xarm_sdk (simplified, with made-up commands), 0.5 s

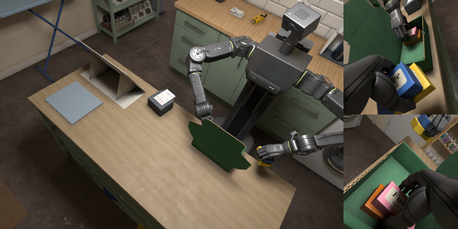R 517 -48 900, 1 0 -100, 0 100 0, 61, tips 13 0 104, 17 74 106, 4 74 105, -11 74 102, -23 78 91. L 463 222 976, 0 0 -100, -54 84 0, 50, tips 13 -8 105, 18 -70 105, 2 -70 106, -10 -71 102, -23 -66 92. Base. Camera 1200 66 1918, -51 -30 -81, -63 77 12
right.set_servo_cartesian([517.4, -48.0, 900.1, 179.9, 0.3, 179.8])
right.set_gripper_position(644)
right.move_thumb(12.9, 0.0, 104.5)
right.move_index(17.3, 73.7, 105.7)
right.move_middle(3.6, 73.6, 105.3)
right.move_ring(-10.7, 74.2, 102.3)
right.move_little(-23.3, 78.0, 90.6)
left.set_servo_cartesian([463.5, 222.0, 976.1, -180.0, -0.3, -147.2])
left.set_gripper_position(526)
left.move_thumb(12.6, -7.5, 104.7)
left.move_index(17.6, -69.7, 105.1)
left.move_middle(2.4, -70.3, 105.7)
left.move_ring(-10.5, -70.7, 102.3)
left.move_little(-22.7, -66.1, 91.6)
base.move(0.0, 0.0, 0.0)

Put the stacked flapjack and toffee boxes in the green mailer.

right.set_servo_cartesian([499.3, -127.1, 965.1, 177.0, 0.1, 162.1])
right.set_gripper_position(804)
right.move_thumb(12.9, -5.4, 104.5)
right.move_index(17.3, 82.9, 105.6)
right.move_middle(3.6, 83.0, 105.3)
right.move_ring(-10.7, 83.9, 102.3)
right.move_little(-23.4, 84.2, 87.8)
left.set_servo_cartesian([504.9, 114.7, 973.1, -180.1, 0.1, -174.2])
left.set_gripper_position(370)
left.move_thumb(13.5, -29.4, 101.6)
left.move_index(17.5, -58.5, 104.0)
left.move_middle(2.5, -63.4, 104.7)
left.move_ring(-10.1, -67.8, 102.1)
left.move_little(-22.7, -66.0, 91.6)
base.move(0.0, 0.2, 0.0)
